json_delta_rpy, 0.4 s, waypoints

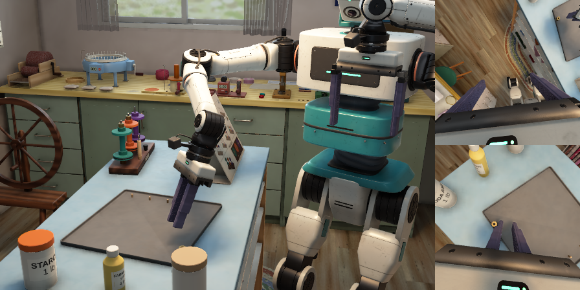R 616 -220 828, 33 -16 -93, -44 -90 0, 25. L 410 161 1100, 0 0 -100, 0 -100 0, 128. Base. Camera 1489 536 1419, -77 -55 -32, -59 81 1

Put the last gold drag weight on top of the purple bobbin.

{"right": {"position": {"x": 22.2, "y": 37.0, "z": -11.3}, "rotation": {"roll": 0.1, "pitch": -0.4, "yaw": 0.2}}, "left": {"position": {"x": -0.2, "y": -0.2, "z": 0.1}, "rotation": {"roll": -0.1, "pitch": 0.0, "yaw": 0.0}}, "base": {"forward": 0.1, "left": 0.1, "turn_left": 0.0}}
